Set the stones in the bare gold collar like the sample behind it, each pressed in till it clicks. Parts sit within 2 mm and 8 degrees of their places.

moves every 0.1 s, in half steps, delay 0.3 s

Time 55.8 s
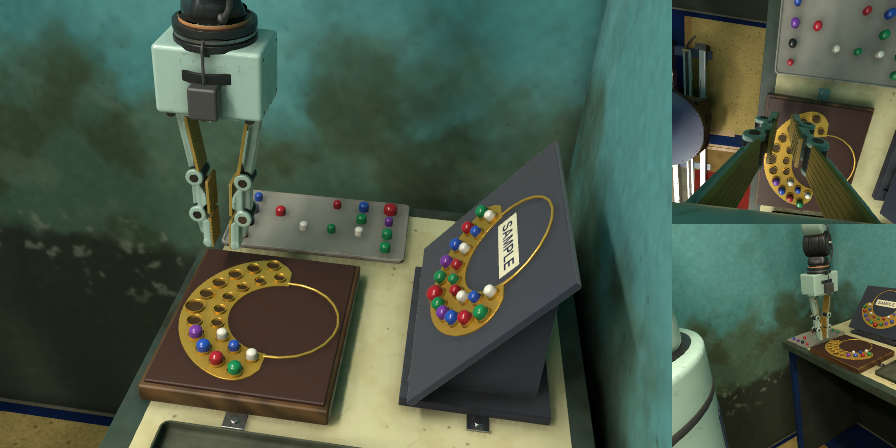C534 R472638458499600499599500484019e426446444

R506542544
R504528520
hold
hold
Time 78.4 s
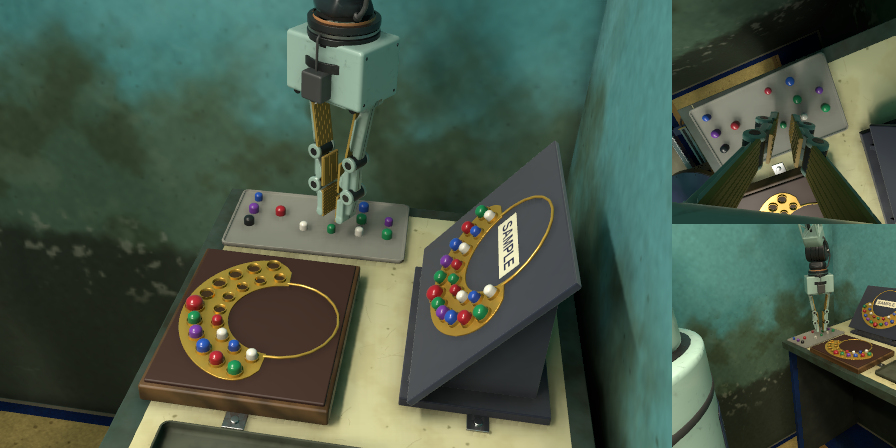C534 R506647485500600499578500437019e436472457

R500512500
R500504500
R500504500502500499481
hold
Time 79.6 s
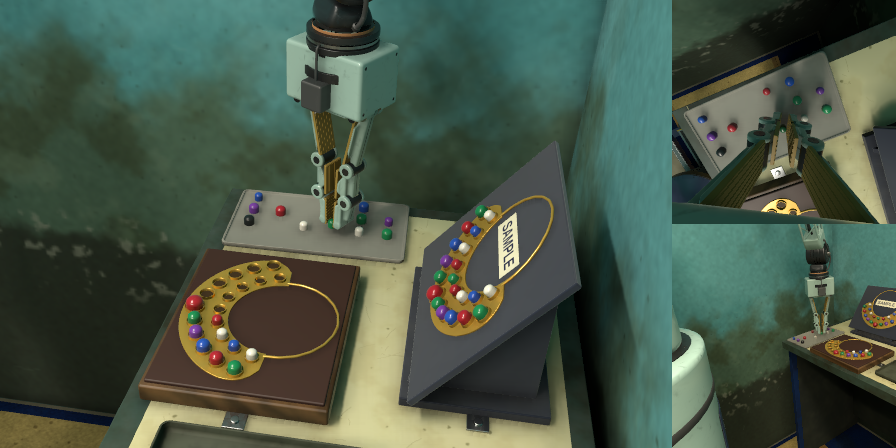C534 R506648485500600500578500437010e436474457

R446486412499508502500
R442498406
R442500406497506505500
R442500406497506505500
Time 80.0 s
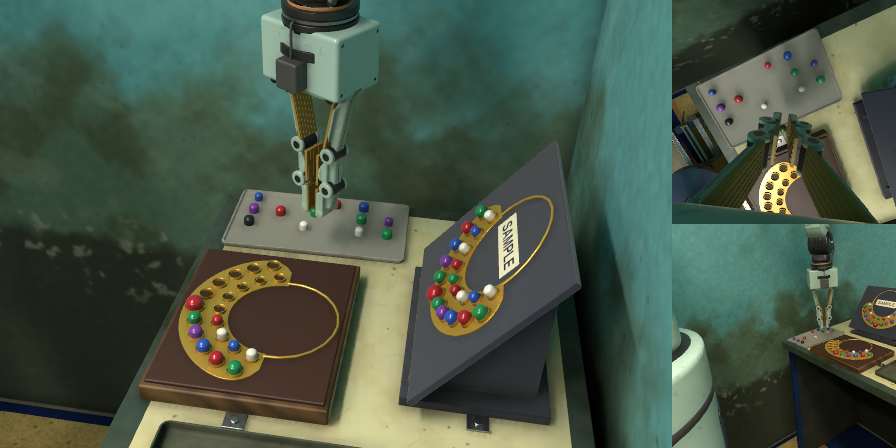C534 R499639473502600501576499435010e432460450

R440502405497506505500
R442502406499506502500
R445506410499506502500
R454512426497506503500
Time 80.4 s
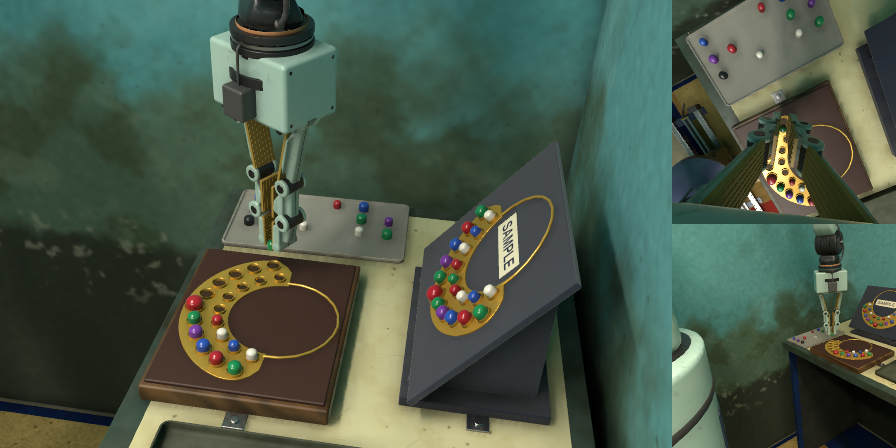C534 R486638453501600501573500431010e431451439

R469514449
R485510475497502503500
hold
R500500500
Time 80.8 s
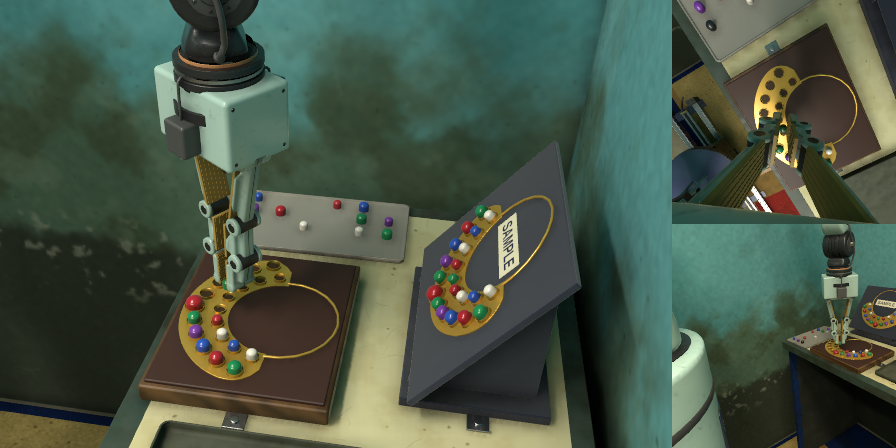C534 R475640436501600501570500428010e431446427

hold
R500502500
R500512500
R500522500
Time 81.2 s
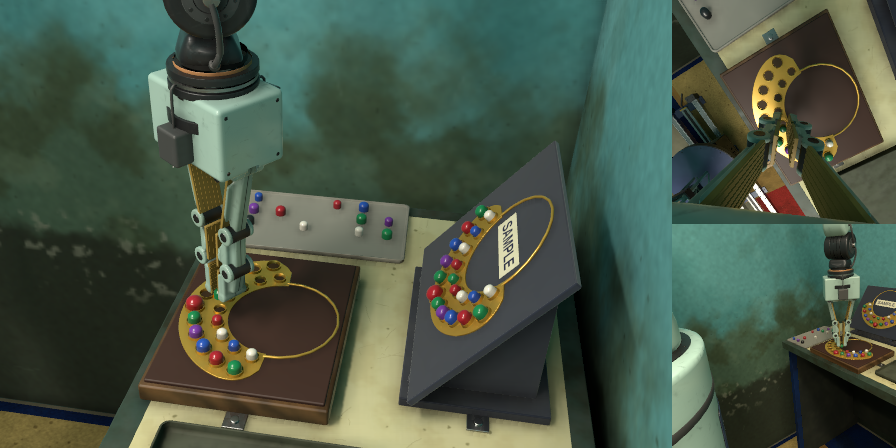C534 R474641434500600500569500428010e431446426

R500522500
R498518501
R500516500
R500518500
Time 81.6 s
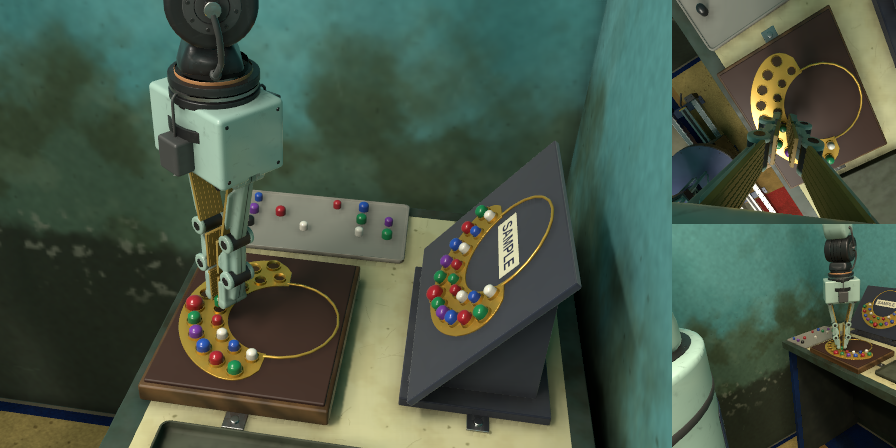C534 R474644434500600500569500428010e433448426

hold
R500514500
hold
hold
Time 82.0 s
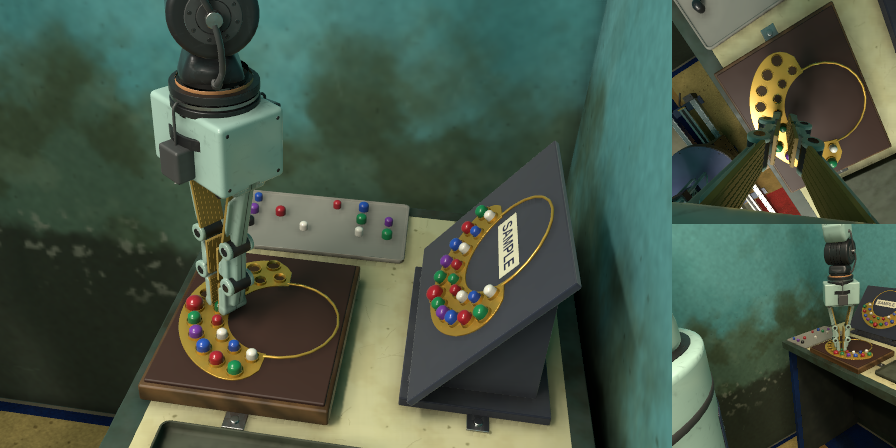C534 R474646434500600500569500428010e434450426

R500508500500500500510
R500502500500500500506
R500500500
hold
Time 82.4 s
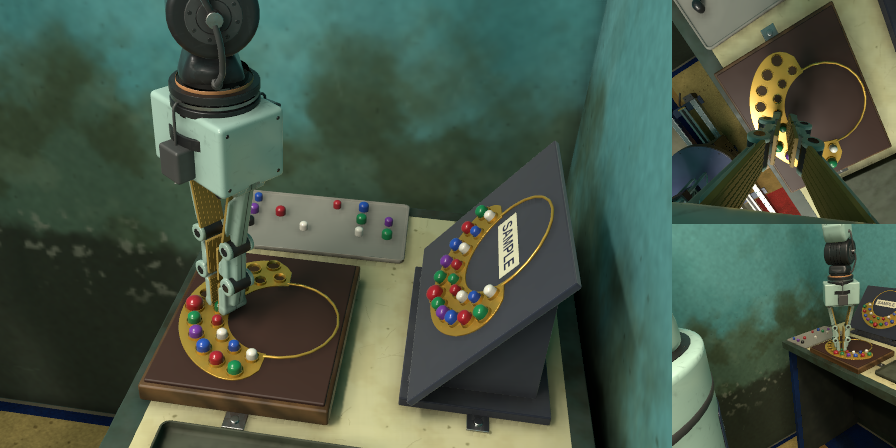C534 R474646434500600500569500428010e434450426

hold
R500496500
R500480500
R505464503500500500506
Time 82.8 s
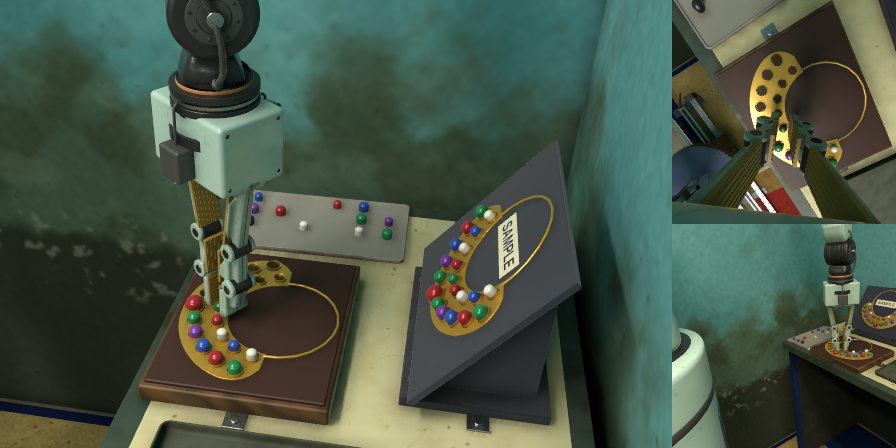C534 R474646434500600500569500428016e434450426

R526464524500496500500
R549476546500492500500
R569488566500490500500
R577494572500488500500
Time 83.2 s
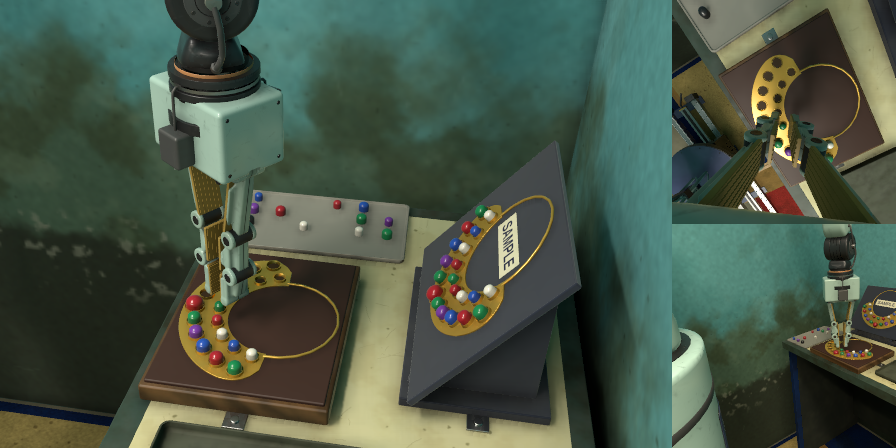C534 R474642434500600500569500428016e432447426

R578500576500488500500
R578502576501490498500
R580500575503490497500
R579502573501490498500
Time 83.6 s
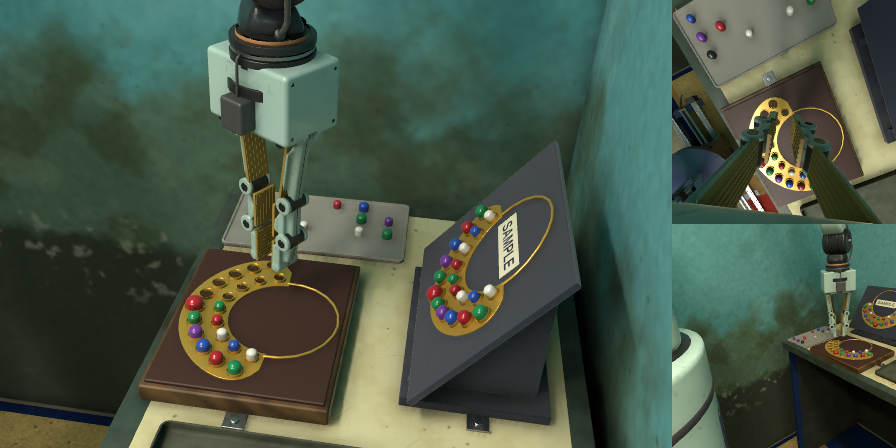C534 R489638448499600499575500434022e432450433

R580502575501490496500
R578504576503488495500
R574518570503488495500
R571534565503490495500
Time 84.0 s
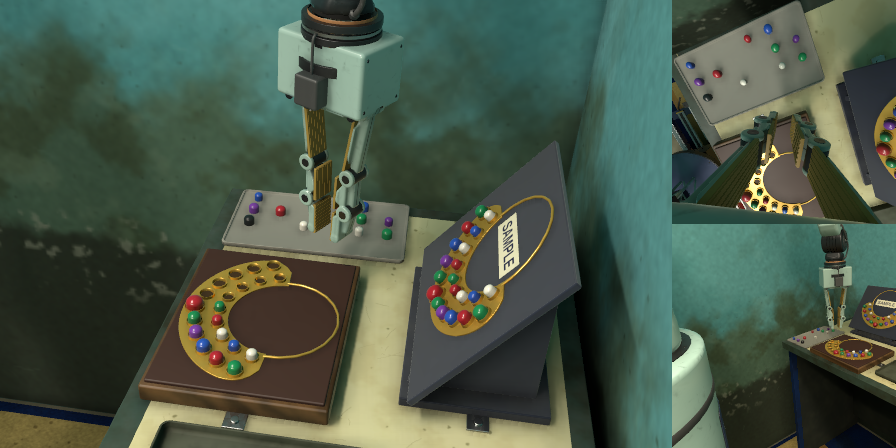C534 R506638464498600499580501440022e436461442

R552544550503492495500
R534544530503494495500
R516528514503496495500
R505512505
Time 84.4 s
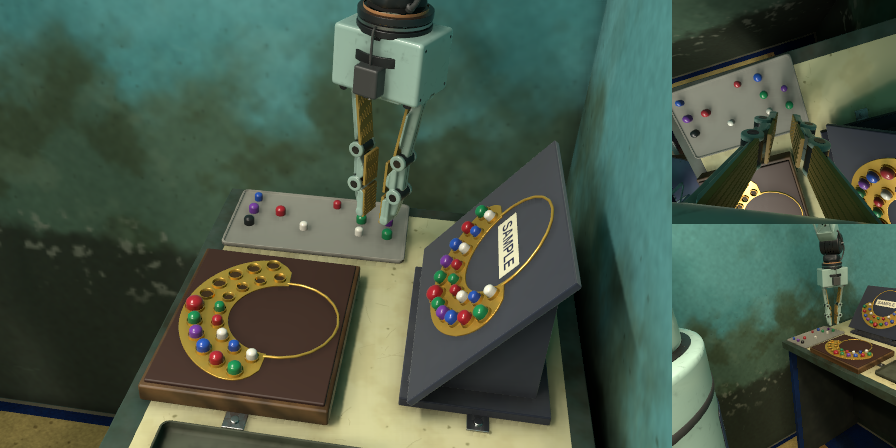C534 R521642479498600499584501446022e440476450

hold
hold
R499514498
R499524498
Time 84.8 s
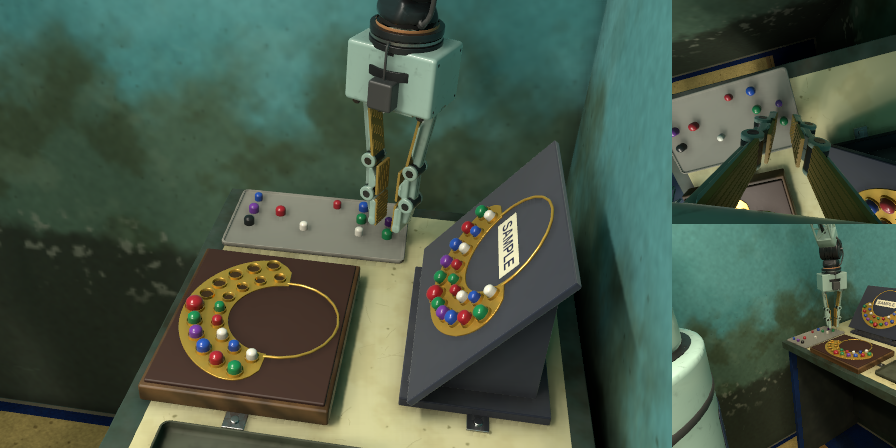C534 R524647481499600499586500448022e442484452

R500524500
R500514500
R500506500
hold
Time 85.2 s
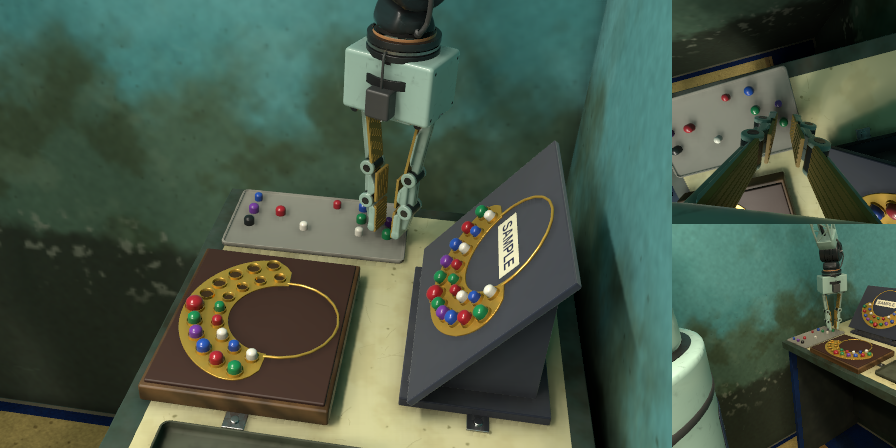C534 R524650481500600500586500448022e442485452

hold
R500498500500500500477
R500500500
hold
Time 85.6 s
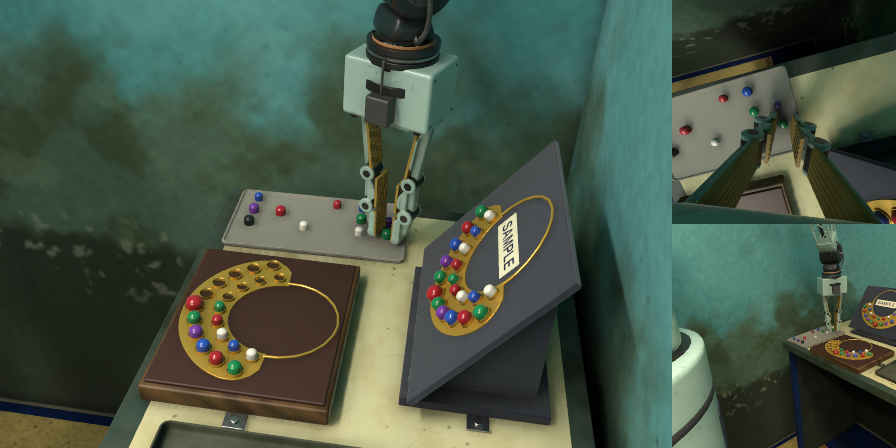C534 R524652481500600500585500448022e443486452

hold
R500496500
R500472500
R495446497
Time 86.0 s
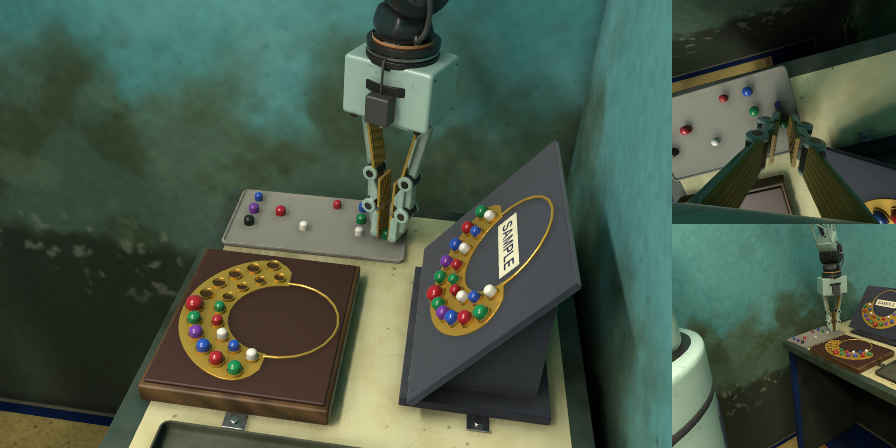C534 R524651481500600500585500448013e443486452

R477438484
R455450465
R433470448501500502500
R418484440
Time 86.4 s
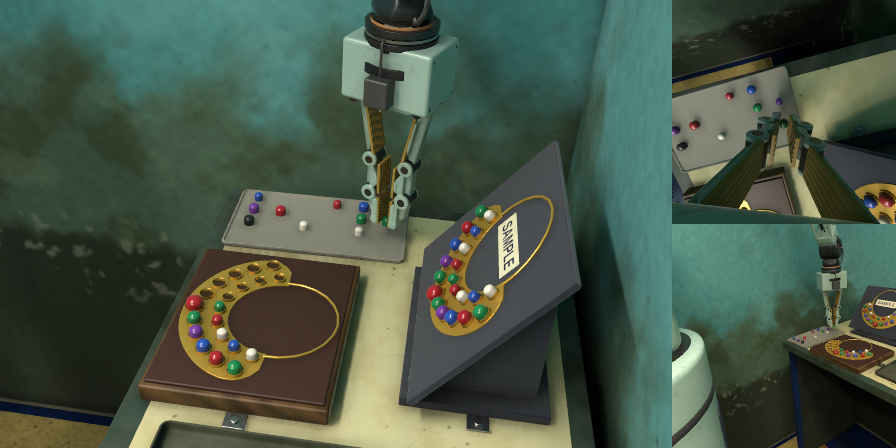C534 R523644481501600500586499448013e441481452

R415496437
R413500435
R413500435
R415500435
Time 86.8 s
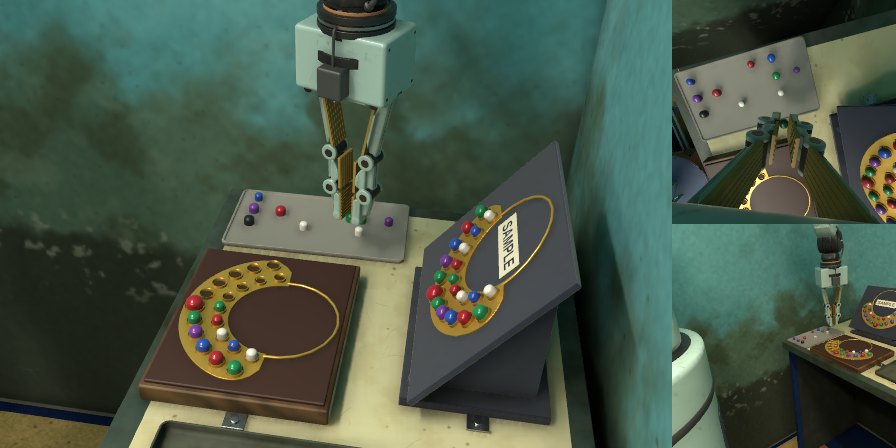C534 R508638470502600501586498448013e436464446

R415500435
R413502435
R413504437
R418508438
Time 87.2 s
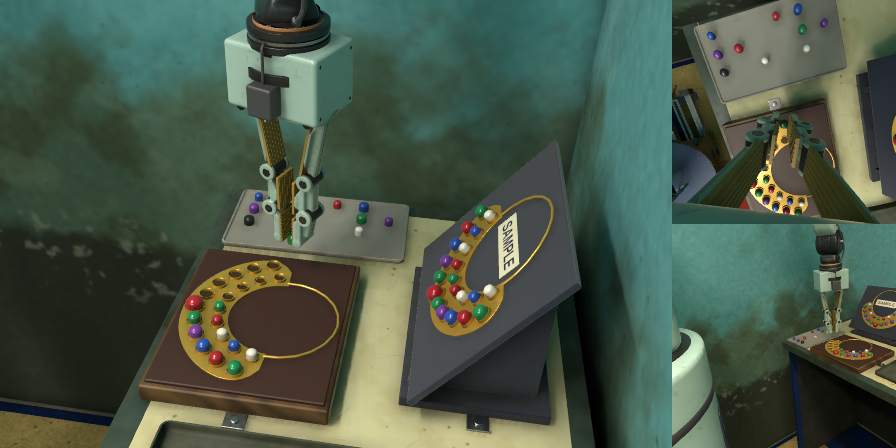C534 R490638456502600501585499448013e432453440

R434510450
R452514464
R476512482
hold
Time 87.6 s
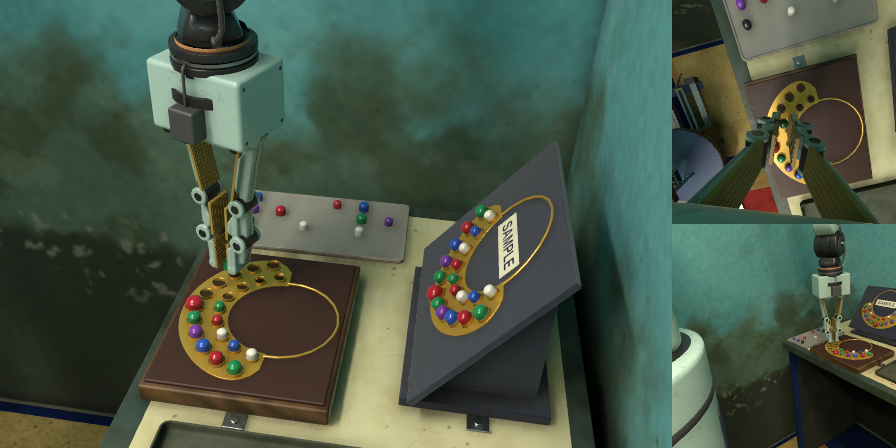C534 R472639443502600501585499448013e429445433

R500500500
hold
R500502500
R500512500
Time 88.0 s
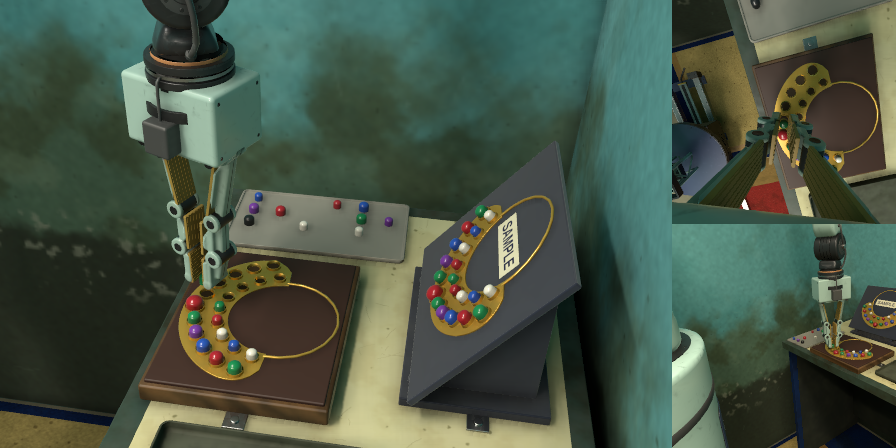C534 R467641440500600500585500448013e429445431

R500520500
R502522499
R502516499
R500516500
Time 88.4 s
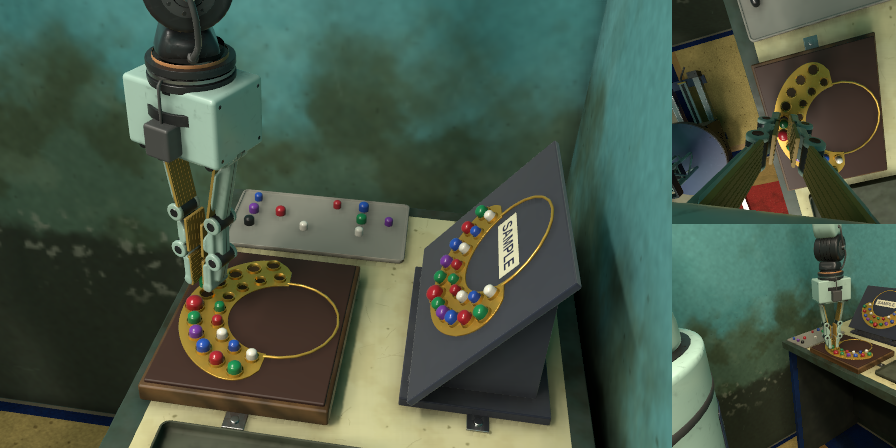C534 R467642440500600500586500448013e430446431

R500518500
R500516500
hold
hold
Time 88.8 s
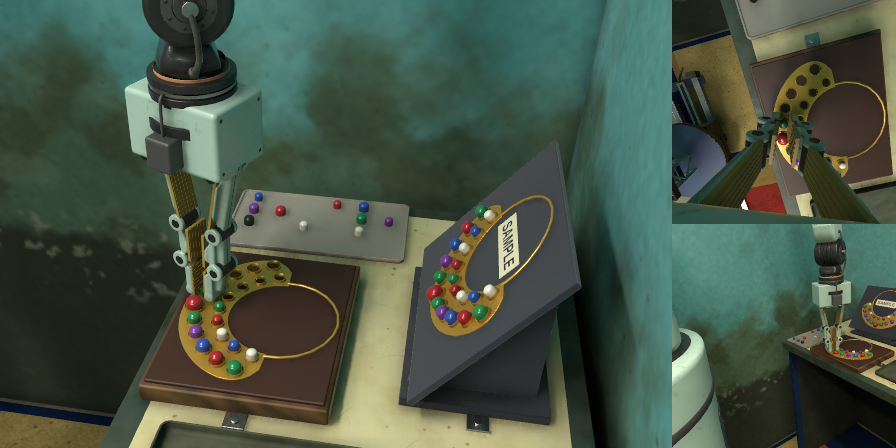C534 R468645440500600500585500448013e432449431

R500508500499500498510
R500504500500500500506
R500502500
hold
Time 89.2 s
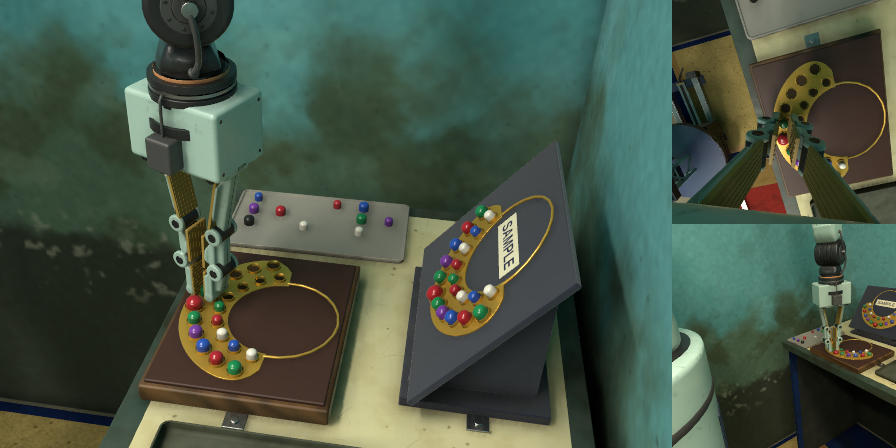C534 R468645440500600500585500448013e432449431

hold
hold
hold
R500498500
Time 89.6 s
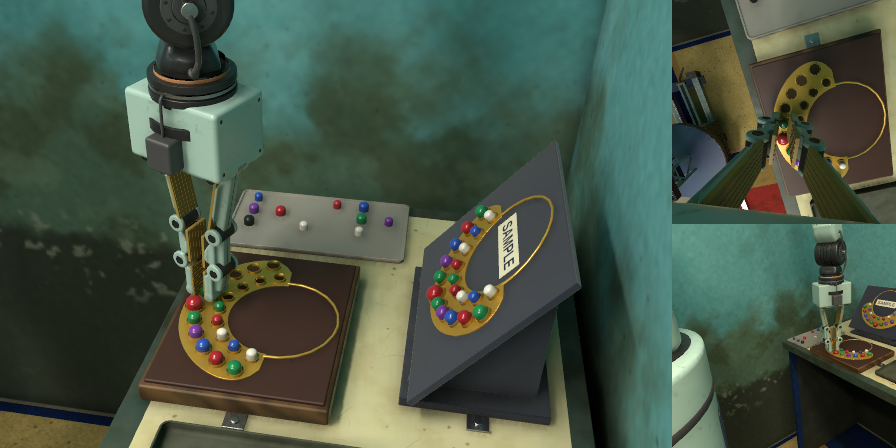C534 R468645440500600500585500448013e432449431

R500480500
R504464505
R519462530
R540474559
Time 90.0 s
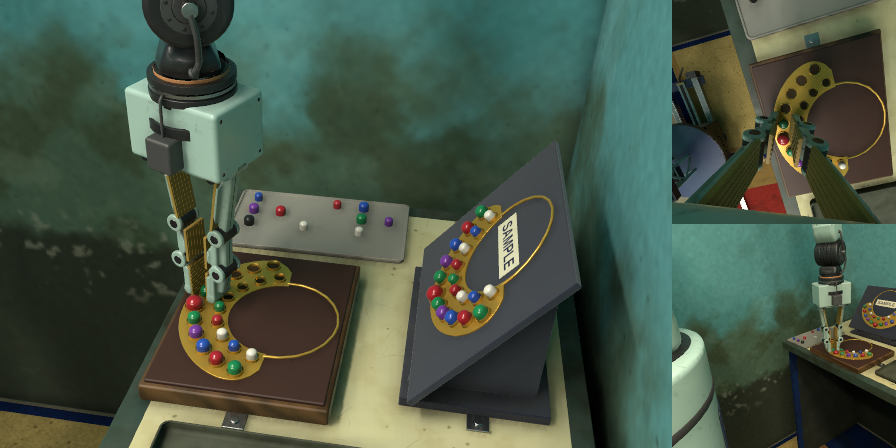C534 R468645440500600500585500448019e432449431

R553488583
R560496595
R563500598
R563500598
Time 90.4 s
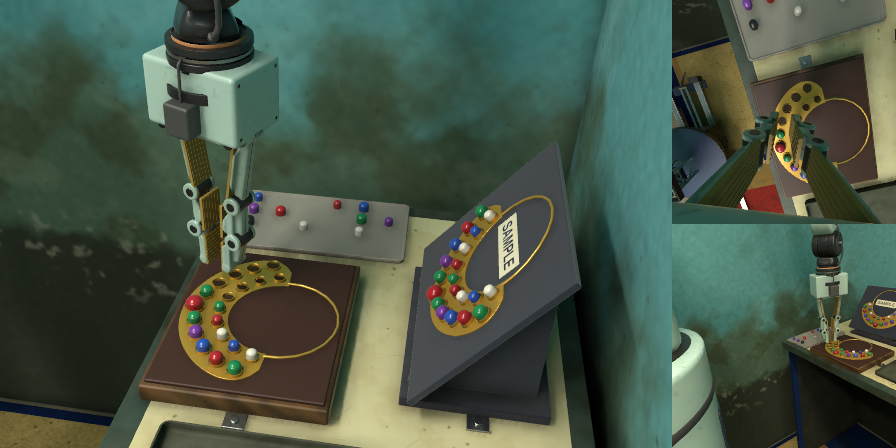C534 R473638448500600500585500448019e428445434

R561500597
R563502596
R563502598
R563504598
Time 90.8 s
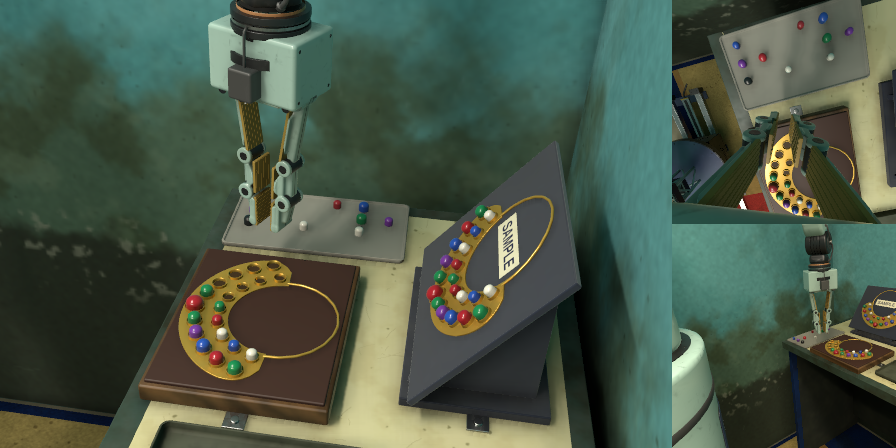C534 R487638469499600499585501448019e429452447

R560518593
R556534586
R542544565
R526544540
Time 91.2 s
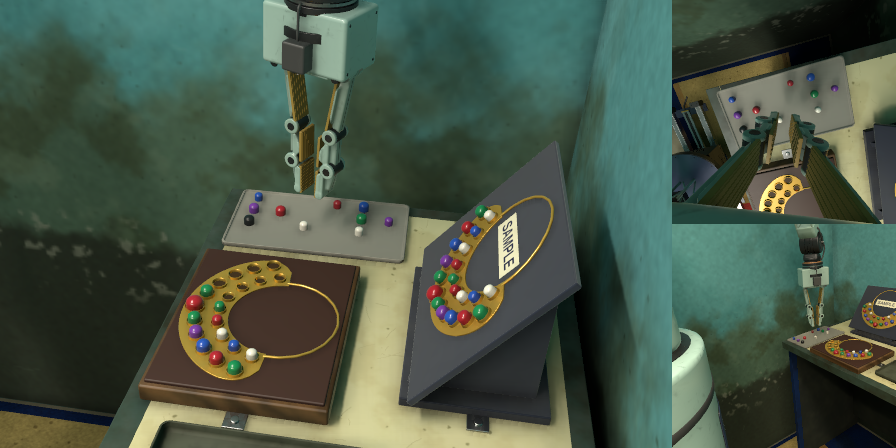C534 R500638489498600499585501448019e431462458

R513528517
hold
hold
hold
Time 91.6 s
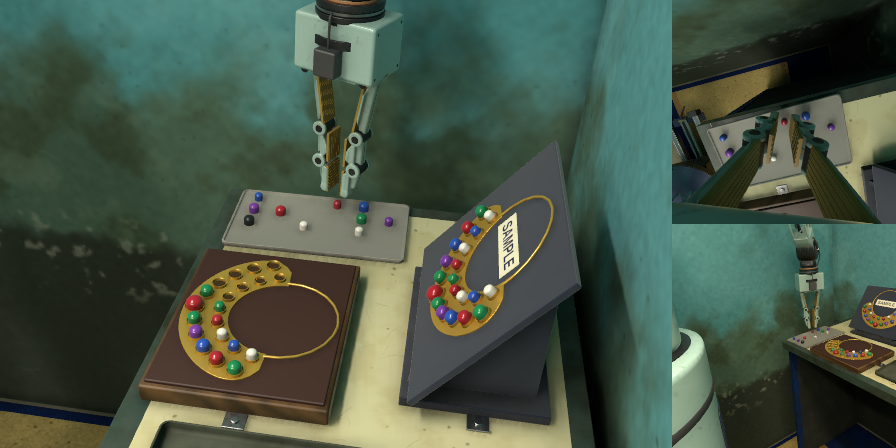C534 R508647501498600499585501448019e434477466

R500516500
R500526500
R500526500
R502512499
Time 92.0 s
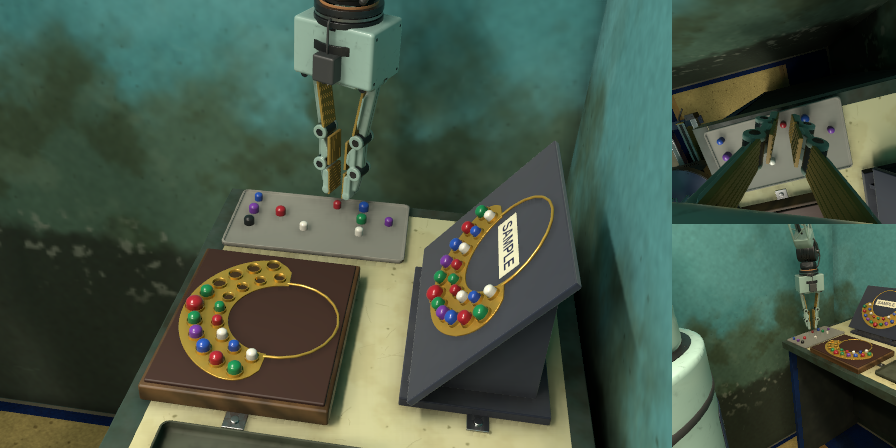C534 R508647501500600500585500448019e434477466

R500504500
hold
hold
R500500500500500500481
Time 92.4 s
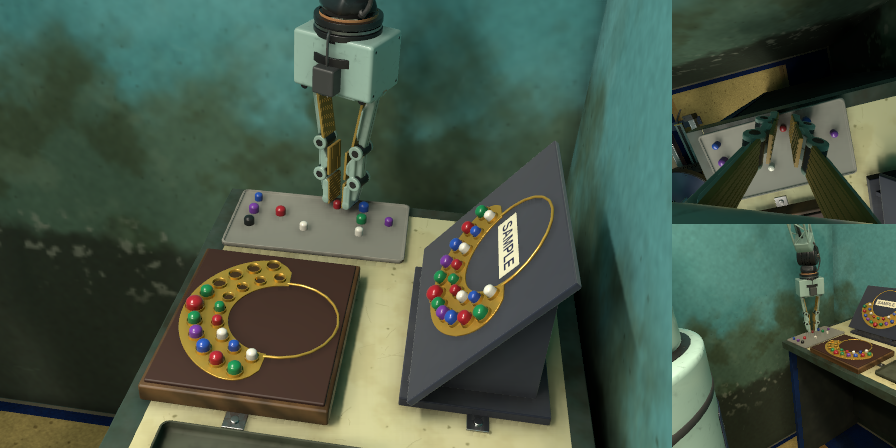C534 R508651501500600500585500448019e435481466

hold
hold
hold
R500494500
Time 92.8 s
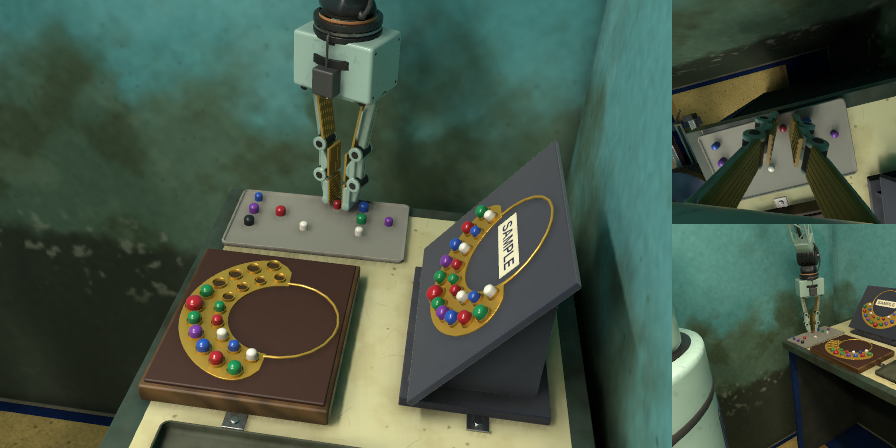C534 R508652501500600500585500448016e435481466

R500470500
R499446496
R487438475500504500500
R473452449498508501500
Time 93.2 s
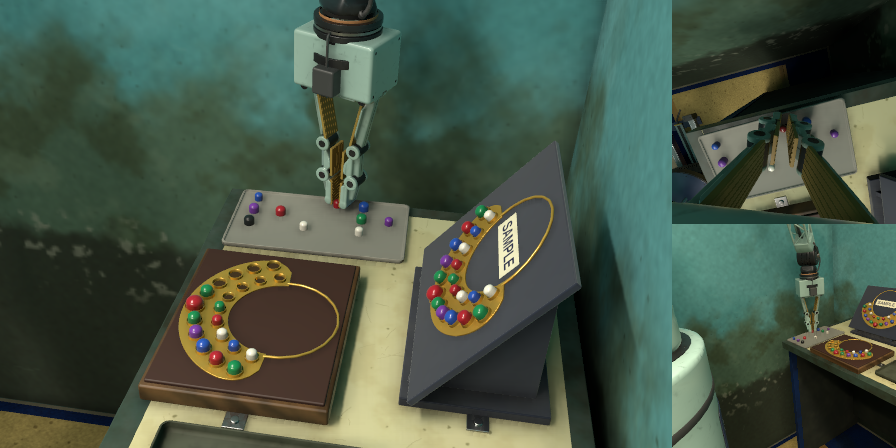C534 R508651501500600500585500448010e435480466

R462470426499510502500
R454484411499512502500
R452496404499512504500
R452498404499510504500
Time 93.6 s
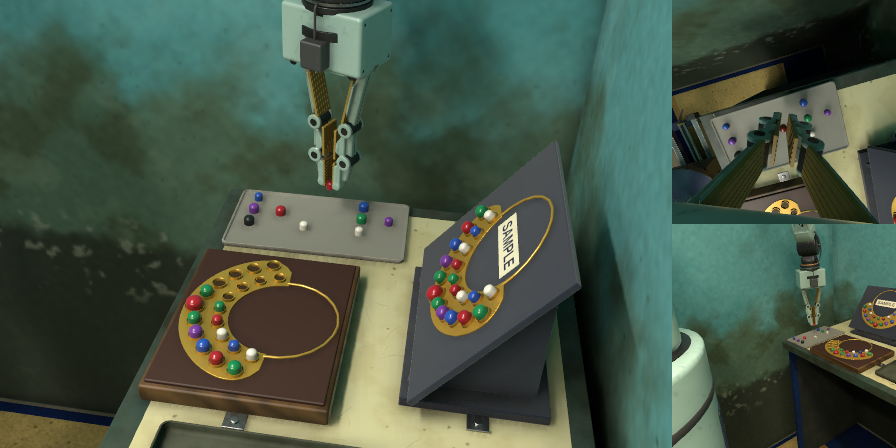C534 R504640494502600500583499445010e432468462

R452500406497510503500
R450502406497510503500
R450500406497510503500
R452502404497510503500
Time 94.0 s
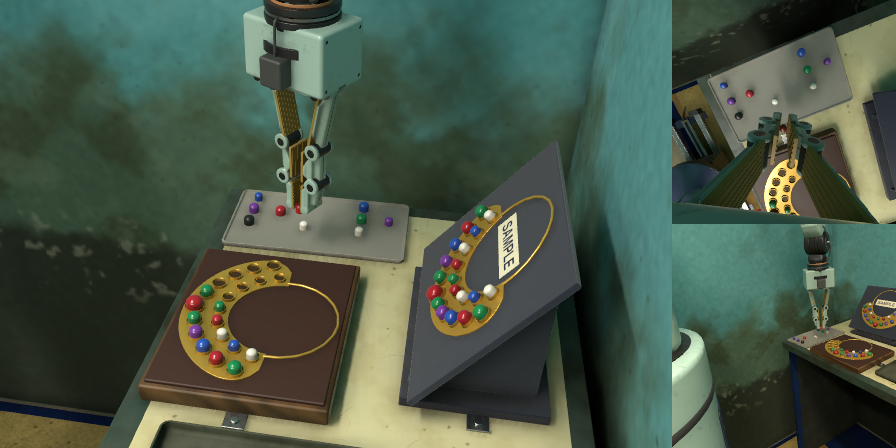C534 R494638474501600501579500438010e430457451

R452504404497510505500
R455506409499510502500
R463512427499510502500
R473514449497508503500
